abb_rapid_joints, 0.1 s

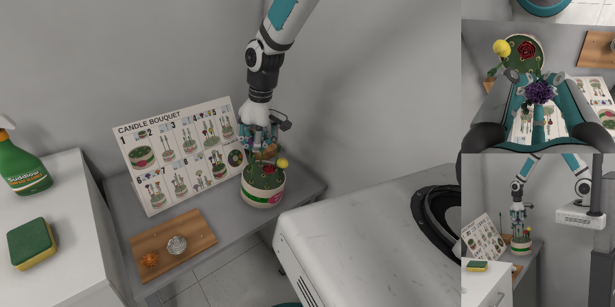R joints -10 26 121 0 33 -41, 498 80 234, 0 0 -100, 62 78 0, 12, tips 0 -17 145, 14 -4 146, 8 10 145, -6 10 145, -11 -3 146. Torso joints 798. Camera 20 334 628, 73 -27 -62, -33 -94 2
MoveAbsJ [-10.2,26.2,120.8,0.2,33.0,-41.3], vmax, fine, tool0;
g_MoveTo 12.2;
Set_thumb [0.0,-17.4,144.8];
Set_index [13.6,-3.9,145.6];
Set_middle [7.9,10.4,145.0];
Set_ring [-6.2,10.0,145.2];
Set_little [-11.0,-3.0,146.2];
Set_torso [797.5];

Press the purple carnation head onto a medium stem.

MoveAbsJ [-10.3,27.1,120.6,0.2,32.3,-41.2], vmax, fine, tool0;
g_MoveTo 0.0;
Set_thumb [0.0,-15.3,144.0];
Set_index [1.2,-0.8,139.2];
Set_middle [-0.4,2.1,138.7];
Set_ring [-1.3,5.3,141.6];
Set_little [6.0,2.0,135.2];
